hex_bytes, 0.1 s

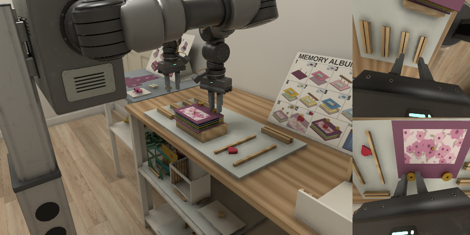R 124 403 954, 0 100 0, -71 0 71, 22. L -34 379 1149, 0 100 0, -84 0 -55, 36. Base. Camera 512, -2 41 91, 100 5 0

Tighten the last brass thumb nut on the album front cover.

8008008007FE801542B24800800800800800800AB2800800800
